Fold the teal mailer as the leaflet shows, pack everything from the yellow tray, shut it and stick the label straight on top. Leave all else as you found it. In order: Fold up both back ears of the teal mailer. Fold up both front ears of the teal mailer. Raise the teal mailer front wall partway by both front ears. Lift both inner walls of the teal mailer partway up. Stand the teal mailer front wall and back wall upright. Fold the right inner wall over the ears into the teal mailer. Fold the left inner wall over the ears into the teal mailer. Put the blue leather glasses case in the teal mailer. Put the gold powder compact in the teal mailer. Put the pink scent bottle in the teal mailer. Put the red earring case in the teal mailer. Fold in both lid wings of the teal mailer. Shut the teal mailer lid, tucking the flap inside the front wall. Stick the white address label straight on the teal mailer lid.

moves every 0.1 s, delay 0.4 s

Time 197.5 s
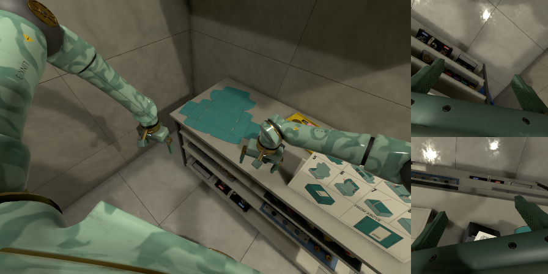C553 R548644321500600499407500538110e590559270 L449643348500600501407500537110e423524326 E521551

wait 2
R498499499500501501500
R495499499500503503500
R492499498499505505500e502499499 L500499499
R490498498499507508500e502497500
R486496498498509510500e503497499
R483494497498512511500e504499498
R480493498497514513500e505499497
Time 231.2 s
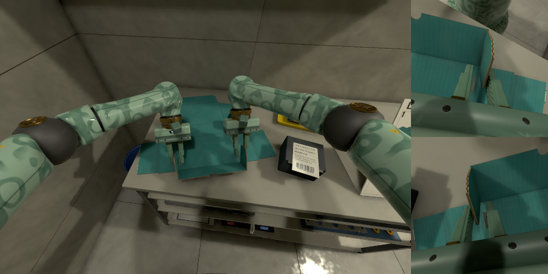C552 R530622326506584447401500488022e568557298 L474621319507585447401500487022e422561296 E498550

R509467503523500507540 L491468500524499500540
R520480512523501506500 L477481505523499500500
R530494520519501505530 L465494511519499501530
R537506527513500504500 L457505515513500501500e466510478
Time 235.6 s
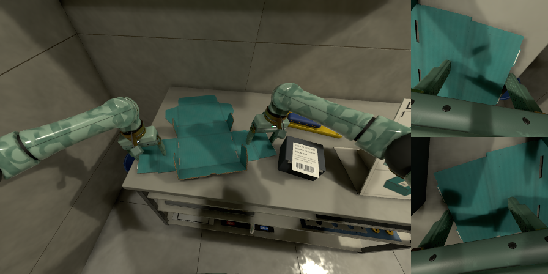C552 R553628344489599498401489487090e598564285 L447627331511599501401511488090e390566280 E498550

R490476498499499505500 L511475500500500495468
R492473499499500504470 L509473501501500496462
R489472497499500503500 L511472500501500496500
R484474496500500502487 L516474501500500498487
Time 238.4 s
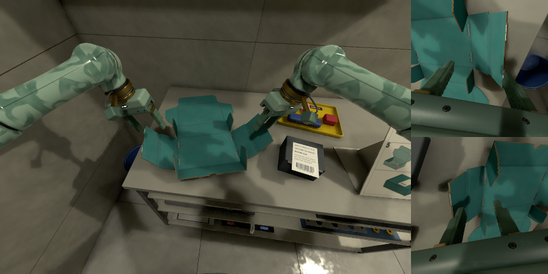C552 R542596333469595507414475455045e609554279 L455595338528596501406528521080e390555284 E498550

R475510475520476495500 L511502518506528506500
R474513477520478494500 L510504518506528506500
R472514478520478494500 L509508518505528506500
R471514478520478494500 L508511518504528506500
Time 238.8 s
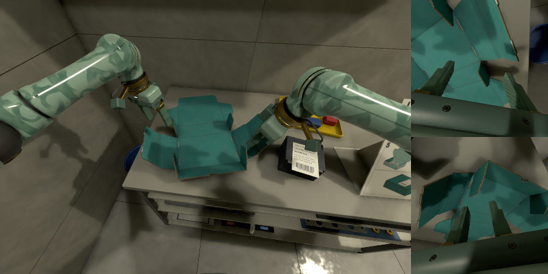C552 R532596319468592523436497423032e613558274 L460595346520598500422516560080e401554291 E498550

R471515478521477494500 L508515517503528506500
R471515478521478494500 L507520516502527506500
R471515480521478494500 L505532512502520506500
R471516483519479495500 L503542508501512506500
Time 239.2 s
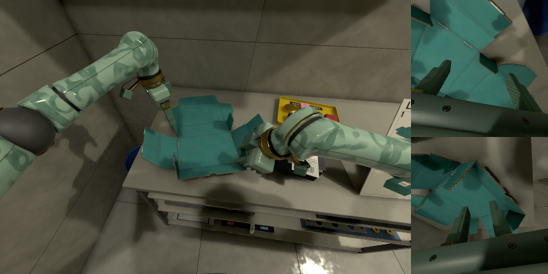C552 R521602310466586538467527410032e610566274 L465598354511599500452505588090e414555296 E498550

R474521495513486496500 L501543505501505504500
R479523507507494498500 L500536502
R488515508 L499521500501500500500
R496505504 L499507499
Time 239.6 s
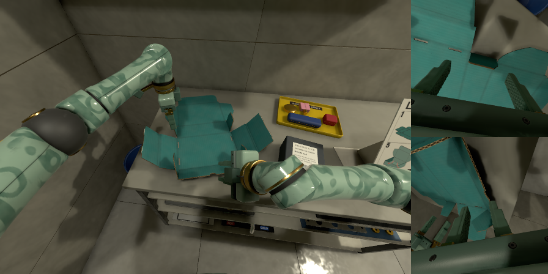C552 R508609301459576551501556417032e602577273 L468609360502600499485501599090e428557298 E498550

hold
hold
hold
hold
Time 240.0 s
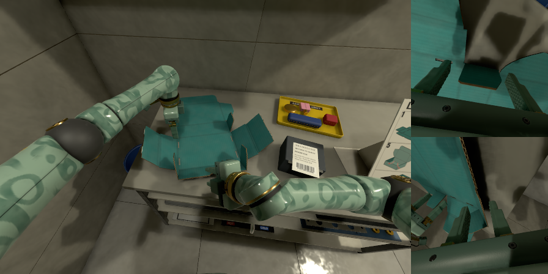C552 R500616303456572553510563423032e596584272 L468622360500600500488500599090e434563297 E498550

R494508505
R488516510
R487517511
R491514510
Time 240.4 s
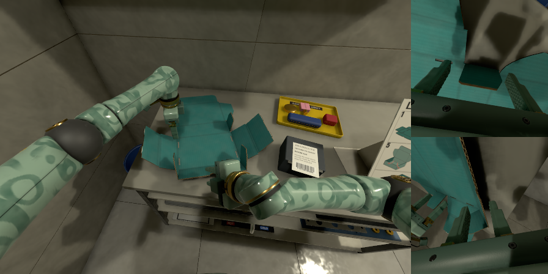C552 R500616303456572553510563423032e596584273 L468622360500600500488500599090e433563297 E498550

R494509506
R497503504500499501492
R498496506
R499491508501500500476
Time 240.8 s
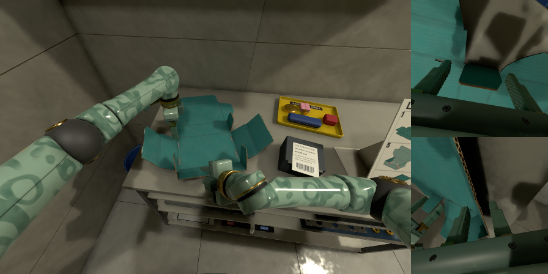C552 R496622307456572553510563423032e593586273 L468622360500600500488500599090e433563297 E498550

R499493506
hold
hold
R500500500498500500500
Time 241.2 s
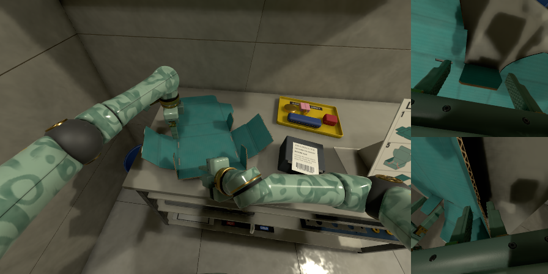C552 R495623310455572553510563423011e591587274 L468622360500600500488500599090e433563297 E498550

R500499502492500499500
R499498504484500497500
R499497507476500496500
R499497509471500495500
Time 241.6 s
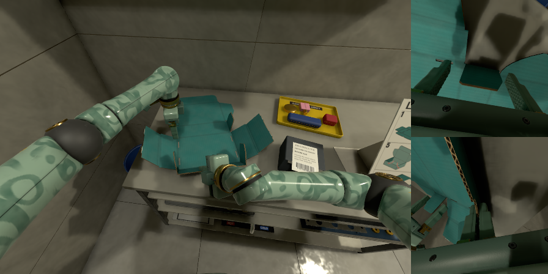C552 R495622311455571554510564424003e591586275 L468622360500600500488500599090e433563297 E498550

R499498510469500495500
R498499509471500495500
R498500507477500496500
R499501504485500497500
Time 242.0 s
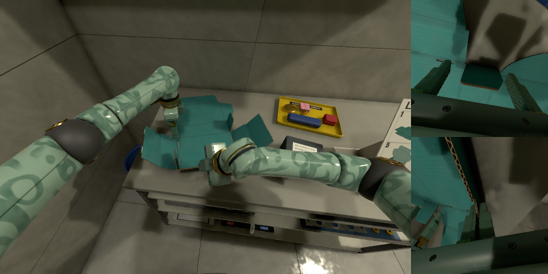C551 R494620314458585533512541409003e589580282 L468622361500600500488500599090e433563297 E498550

R499502501493500499500
R500502500
R500502499 L500499500
hold
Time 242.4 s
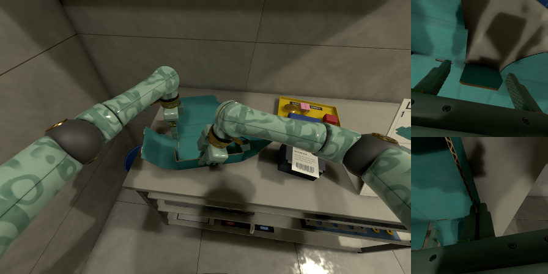C552 R494619317462593498513504401003e582570290 L468622360500600500488500599090e433563297 E498550

hold
R500502499499500499500 L498499501
L496500501
L497500497
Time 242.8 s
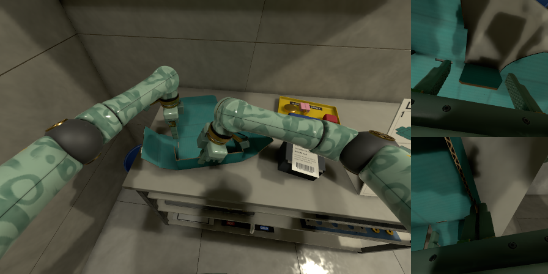C552 R494619318462593496513501401003e581569291 L468622361500600500488500599090e433563297 E498550

L500499492
L501497490
L501494492
L500491492
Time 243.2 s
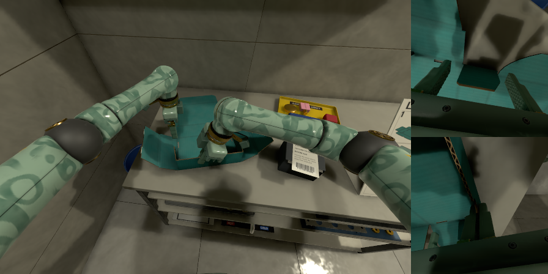C552 R494619318462593495513500401003e580569291 L467622361500600500488500599090e433563297 E498550

L502489492
L502488489
L503486485
L502486481
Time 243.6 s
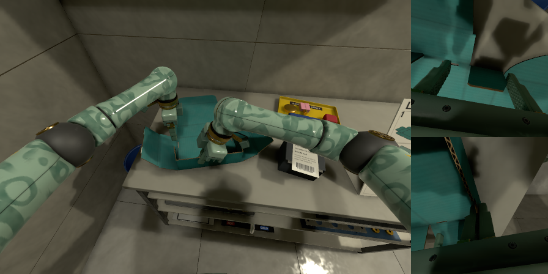C552 R494619318462593495513500401003e580569291 L467620357500600500488500599091e429564296 E498550

L504488477
L505492474
L505497473498500500495
L504501474
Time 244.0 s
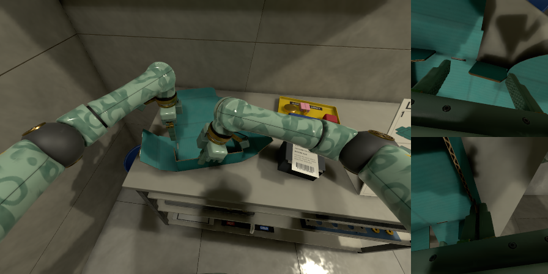C552 R494619317463593494514499401003e580569291 L467614353500600501488499599092e423564296 E498550

L505505477
L505508479
L504511482497500499496
L503511487
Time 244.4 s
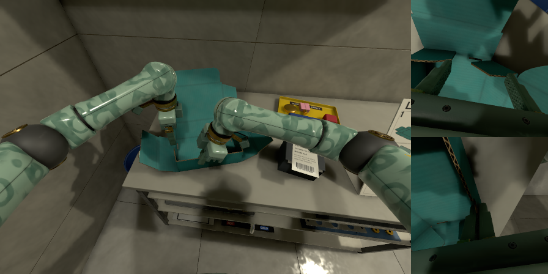C551 R494619317463593494514499401003e580569292 L469610343499600503487497599088e416563294 E498550

L502510493496500500495
L501508497
hold
hold
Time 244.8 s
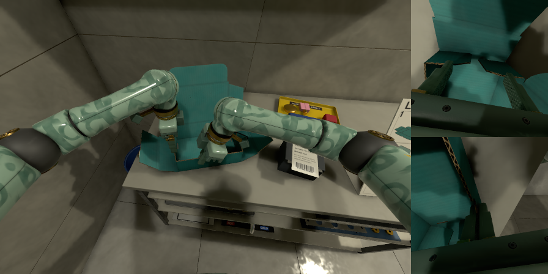C551 R494619317463593494514499401003e580569292 L470611336500600503487497599083e412564293 E498550

R500502502501502500521
hold
hold
hold
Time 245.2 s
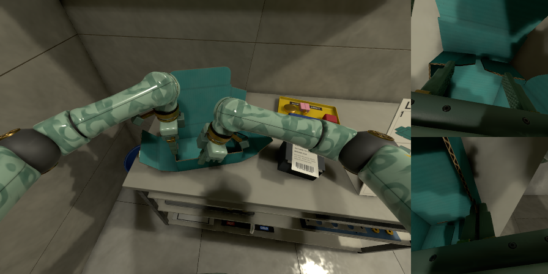C551 R494619317463593494514499401003e580569292 L471612335499600502487498599078e412565293 E498550

R501498500
R506487501500500499500 L500507500
R511474502
R513467503
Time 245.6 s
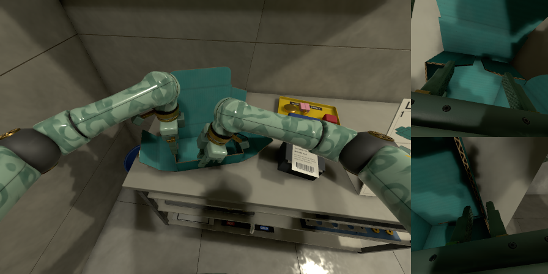C551 R494619318462593495513500401024e580570291 L471612335500600501487499599078e412565293 E498550

R516468503499501500516
R532477509498506497500
R550485515495511494525
R557489520492517495500
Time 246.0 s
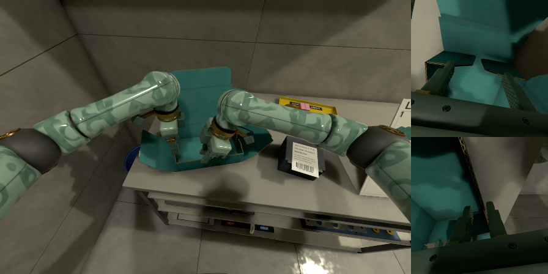C551 R497612318463593495513500401024e583566292 L471612335500600501487499599078e412565293 E498550

R556490524491522498500
R554489526490526500500
R553489527489528501500
R549493527487529502500
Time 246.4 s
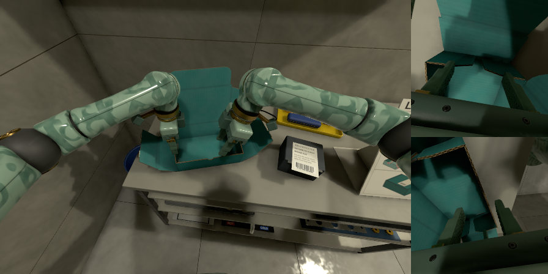C551 R513602322467594495501495400050e592557291 L471612335500600501487499599078e412565293 E498550

R544497526485530503500
R536503523484530504500
R532506521483531505500
R528508520483530505500
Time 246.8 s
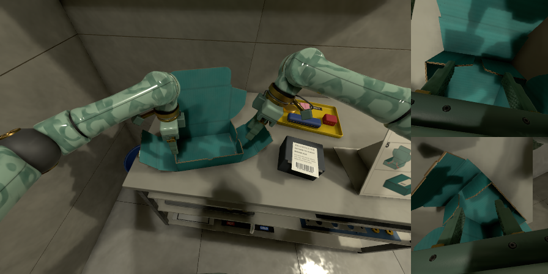C551 R536598333464593494462480410050e604552284 L471612335500600501487499599078e412565293 E498550

R527510520483529505500
R525519519483528505500
R522529517485526504500
R512540511491516502500
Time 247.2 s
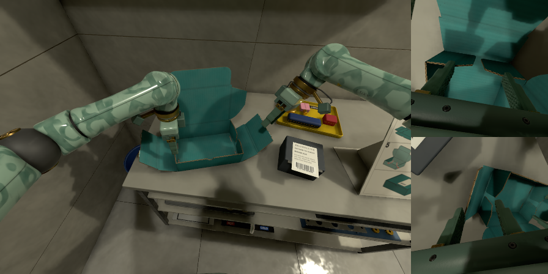C551 R552599342454588490430457443050e608550282 L471612335500600501487499599078e412565293 E498550

R502544504497506501500
R498530501
R499511500
R499501500
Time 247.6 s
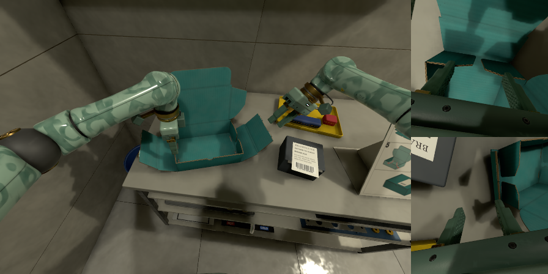C551 R562608349444582491419443485050e605553283 L471612335500600501487499599078e412565293 E498550

hold
hold
hold
R487498493500501500500 L499508500
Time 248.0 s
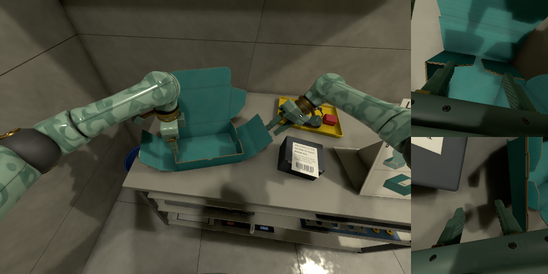C551 R562618349443581491419442488050e602559284 L471612335500600501487499599078e412565293 E498550

R475495486
R468488484502502500500 L499509500
R466481486505504501500
R468479489506505502500
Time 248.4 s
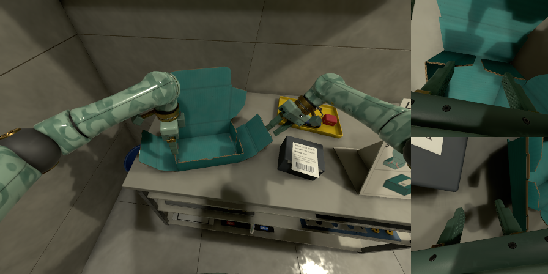C551 R562618349443582491419442488050e602559284 L471612335500600501487499599078e412565293 E498550

R471483491507505502500e512492492
R472488492508505502500
R471492493509506502500
R470496494509506502500
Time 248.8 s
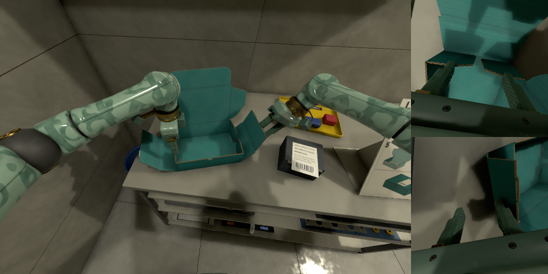C551 R548613343443582498419443488050e608558280 L471612335500600501487499599078e412565293 E498550

R471500495509506502500
R473506496509507502500
R475512498509506500503
R481516506512505488503
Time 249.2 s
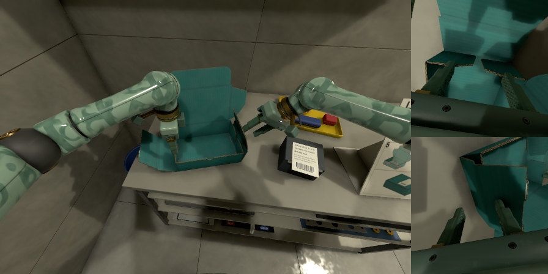C551 R535608340442580514419443488050e612556276 L471611335500600501487499599078e412565293 E498550

R488518515516506475500
R495520516518506470500
R499523513519505471493
R502522511517503477500
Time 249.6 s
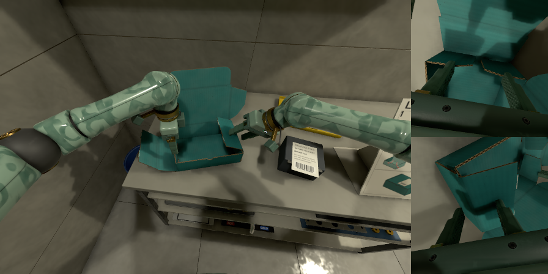C551 R525611339445578530417446488053e611558276 L471611335500600501487499599078e412565293 E498550

R503521509513502483491
R506516506507501490500 L499509500499500500500
R505512503502500495491
R507506503
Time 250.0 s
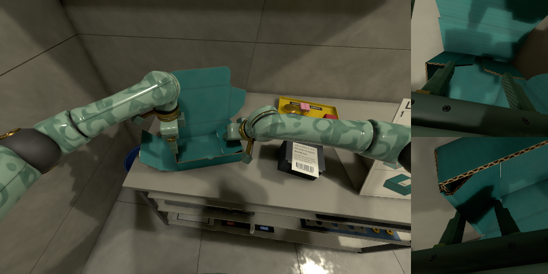C551 R523619344481582554402486485046e600560285 L471611335500600501487499599078e412565293 E498550

R507503502499500500490
R508499502500501500488
R507496502500501499490
R505497502500500499490
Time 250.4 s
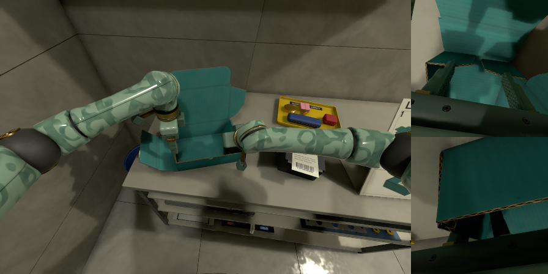C551 R524624345491579561401500485029e595565287 L471611335500600501487499599077e412565293 E498550

R504499502
R503500502500501499496
hold
hold
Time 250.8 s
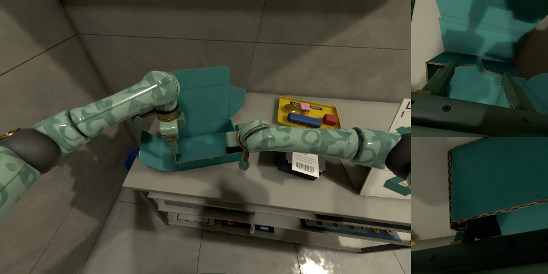C551 R526623346490579561401499485013e597564286 L471611335500600501488499599077e412565293 E498550

hold
hold
R502505501
R502509501
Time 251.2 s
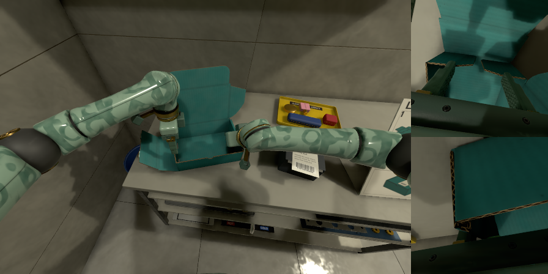C551 R526623346491579561401500485010e597564286 L471611335500600500488500599077e412565293 E498550

R502512501
R502515501 L499505498499499499473
R502516501 L498486490499494496500
L495466482500488491500
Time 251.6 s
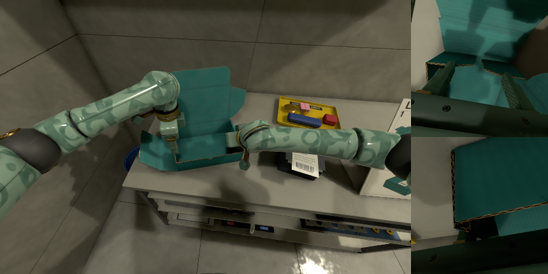C551 R527624346491578561401500485010e597564286 L471612335500600500488500599077e412565293 E498550

R501510501 L488464482499479487500
R501507502 L482475486496472485500
R501506502 L478485491494469484500
L476489493494468484500e462505470
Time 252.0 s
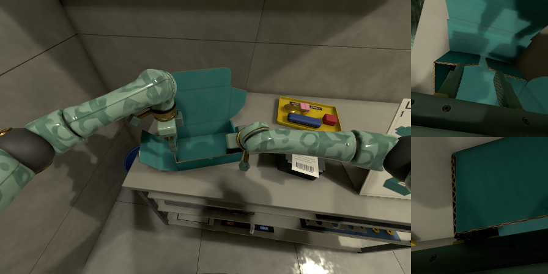C551 R527625346491579561401500485010e597565285 L470607331504600500482501598050e410564292 E498550

L474494494493469485500
L472498496491469486500
L470502500489469487500
L468506502487470488500
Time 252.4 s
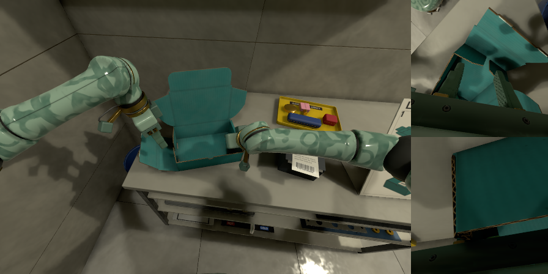C551 R527625345491579560401500485010e597565285 L462597326526597501445514583050e393559285 E498550

L466508503485470489500
L466510504485470490500
L468519504486471490500
L472528503488475491500
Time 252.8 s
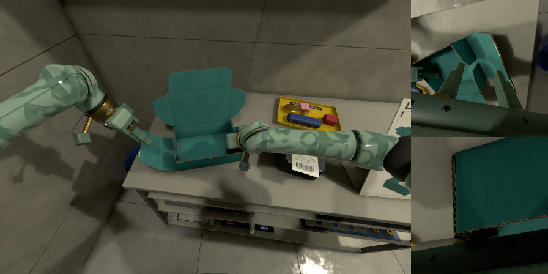C551 R527625346491579560401500485009e597565285 L450597325544590504419537546050e379561272 E498550

L483539503492484494500
L496544502497494498500
L502531500
hold
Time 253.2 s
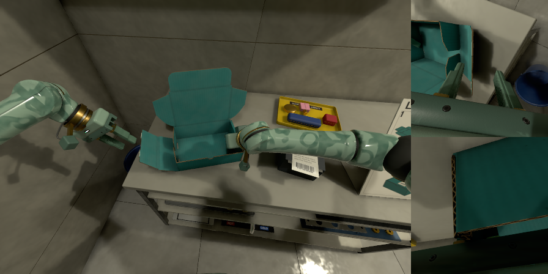C551 R527626346491579560401500485009e597565285 L435603326555583507416555499050e371561261 E498550

hold
hold
hold
hold
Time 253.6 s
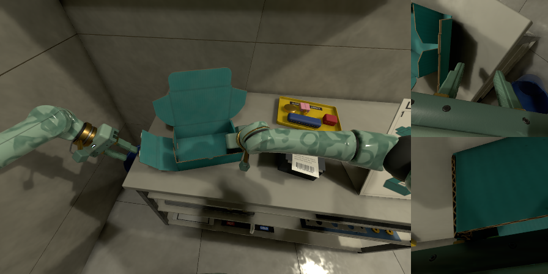C551 R527625346491579560401500485009e597565285 L433617327557582508419558489050e371566257 E498550

L501501502
hold
hold
hold
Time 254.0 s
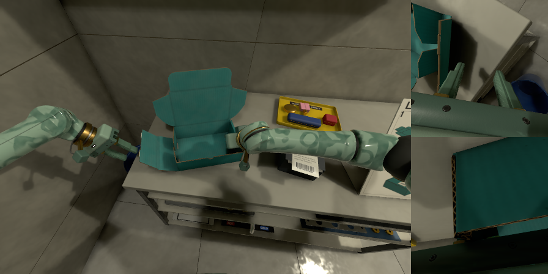C551 R527626346491579560401500485009e597565285 L433617327557582508419557489050e371566257 E498550

L520498503500499500500
L539495505500498500500
L544488506502497500500
L538481506504496501500
